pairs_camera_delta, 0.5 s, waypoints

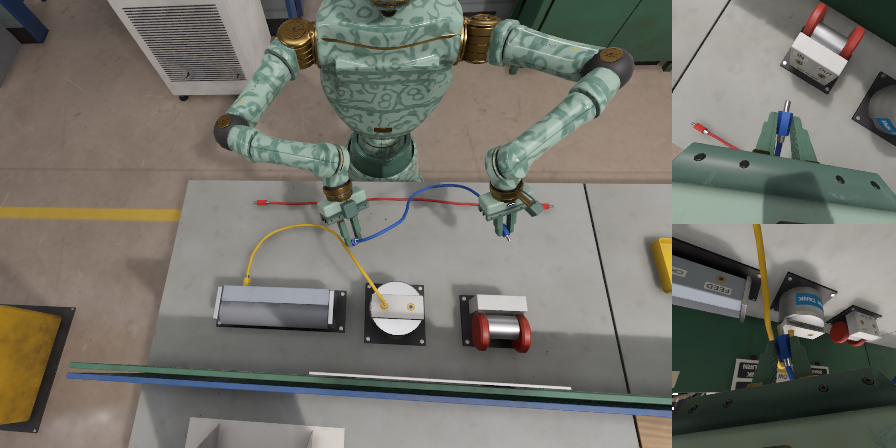R 43 38 929, 27 86 42, 87 -41 28, 18. L 422 12 936, 28 69 67, -94 33 5, 19. Base. Camera 1104, -8 -37 -92

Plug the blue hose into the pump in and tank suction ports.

R: position x=+107 y=+60 z=-21 rotation rx=-8.0 ry=+13.2 rz=+4.2 grip=-18 | L: position x=+19 y=+59 z=+33 rotation rx=+1.5 ry=+5.5 rz=+11.8 grip=-18 | base forward=+0 left=+0 turn_left=+0.1
